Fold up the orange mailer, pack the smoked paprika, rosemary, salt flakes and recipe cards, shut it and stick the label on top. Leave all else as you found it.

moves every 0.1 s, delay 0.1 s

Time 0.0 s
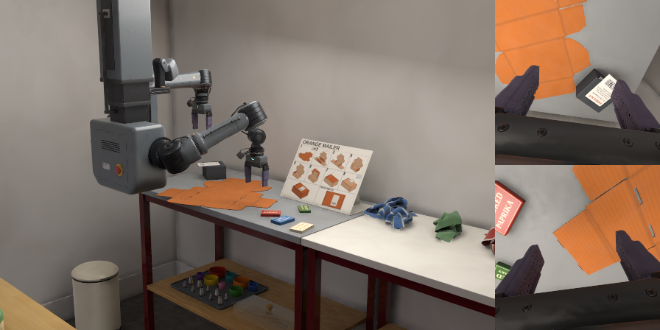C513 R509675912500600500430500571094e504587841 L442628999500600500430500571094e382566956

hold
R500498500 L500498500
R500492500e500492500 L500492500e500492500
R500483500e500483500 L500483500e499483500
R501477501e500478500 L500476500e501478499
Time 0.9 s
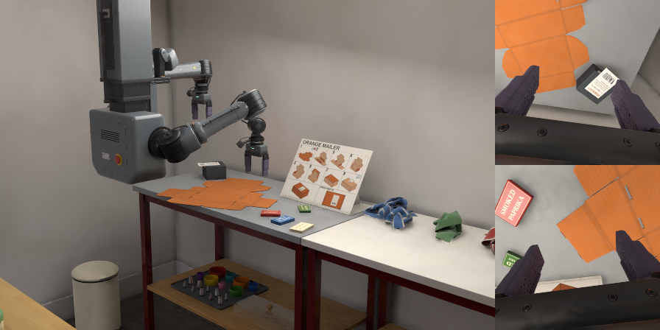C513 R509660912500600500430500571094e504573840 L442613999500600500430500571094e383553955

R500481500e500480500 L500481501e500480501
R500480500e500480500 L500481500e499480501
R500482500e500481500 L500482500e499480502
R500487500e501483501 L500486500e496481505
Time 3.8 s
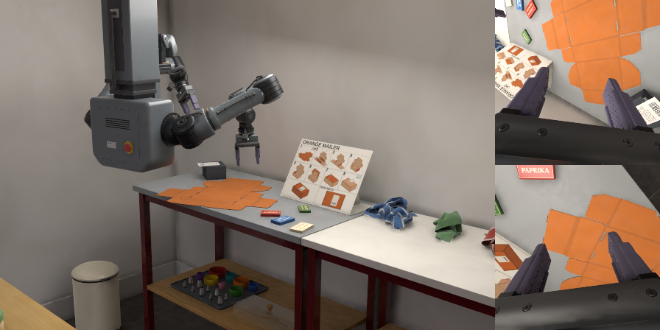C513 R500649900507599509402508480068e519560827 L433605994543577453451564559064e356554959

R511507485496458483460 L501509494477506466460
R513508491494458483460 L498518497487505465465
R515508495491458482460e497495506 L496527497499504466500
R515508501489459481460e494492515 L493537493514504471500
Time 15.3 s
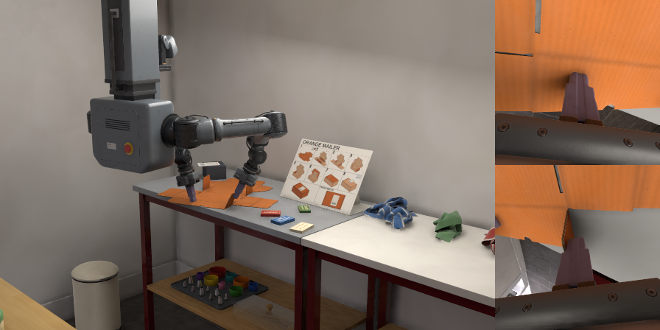C513 R483689909455589502584543467000e526596841 L437700929524597491589474463000e363599970

R468506514508506491500 L498505499
R473514511502503489500 L485496505501498503500
R479519508498501490500 L468486511502496507500
R486520506497500492500 L453487520503494510500e476480504
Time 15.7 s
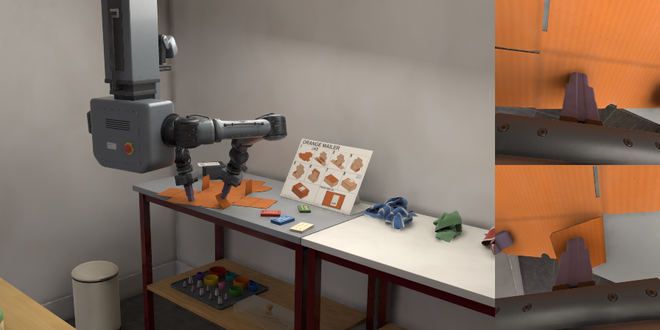C513 R469694915470595513587533463000e524600846 L430697931519598493592479465000e360596971

R494517503497500493500 L444494524503493512500e470485504
R498512501 L442500523504493512500e473490502
R498508500 L448504520504493512500e478492502
L468510513e487500501
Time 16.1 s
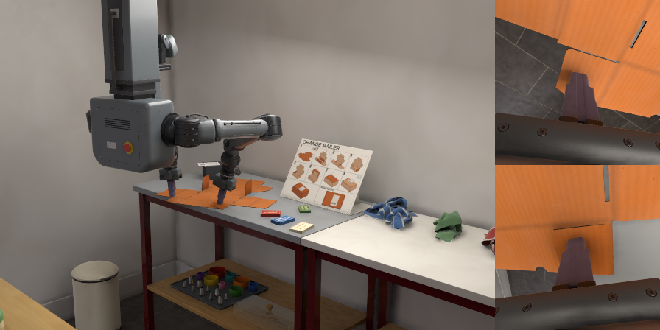C513 R467698916476597511589526462000e522601853 L406696941503600499597497475000e348591972

L487516506501499503500e497509501
L496513501
hold
hold
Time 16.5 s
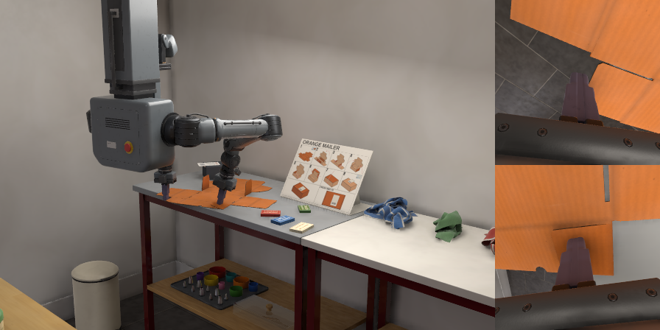C513 R467698916476597510589526462000e522601853 L403701942500600500597500476000e347594972

hold
L503501500500501500500
L505501500500502500500
L505501499
L505500498498501500500
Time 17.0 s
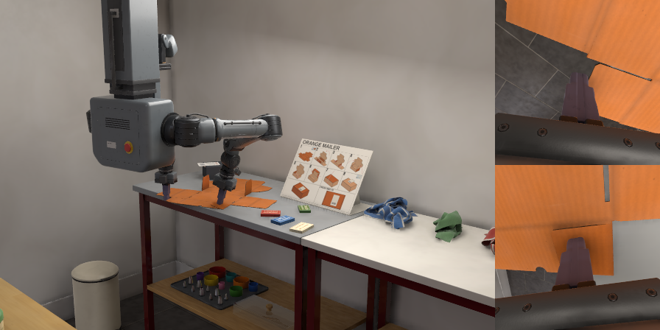C513 R467698916476597510589526462000e522601853 L403701942499600500597501474000e348594972

L505498498487500502500
L506495497476501503500
L507491497472506501500
L509488496473512497500
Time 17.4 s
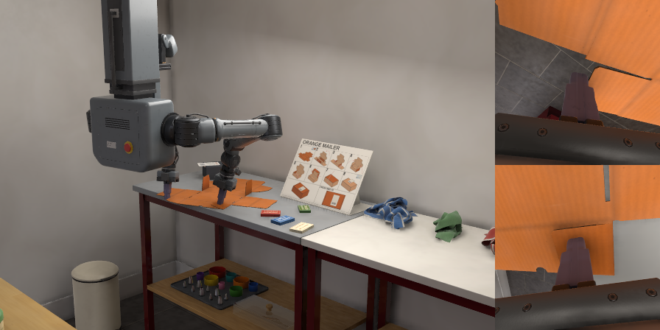C513 R467698916477597510589526462000e522601853 L404699942494596472595497470000e346595972

L512484496481515488500
L516482495491514479500
L521483492499504473500e458499498
L527484488504494472500
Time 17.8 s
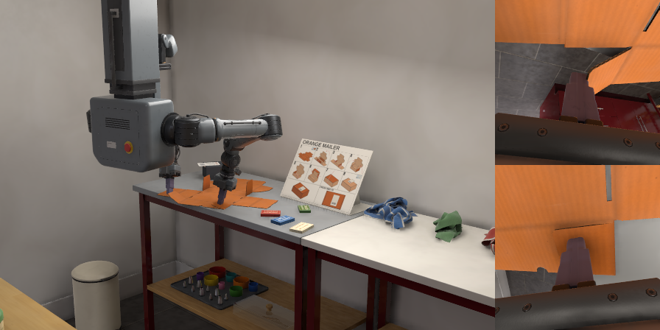C513 R468698916477597510589525462000e522601853 L410692940512590457584468457000e335595972

L532487485509489478500
L534490485512487487500
L534498484513490495500
L532506485513494501500
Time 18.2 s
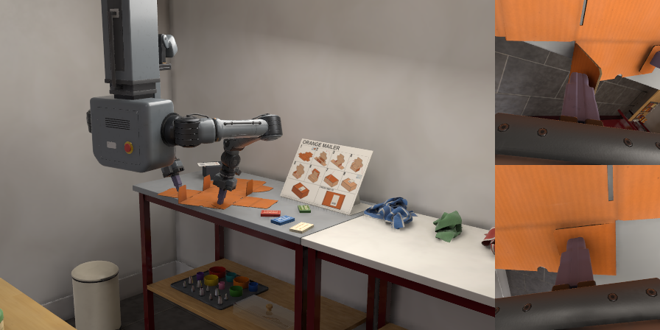C513 R468698916477597510589526463000e522601853 L425688934536590477583457463000e334597972

L526514487510497506500
L519519490506499508500e556499497
L512520494504500508500e544500495
L506516498503500507500e530505496
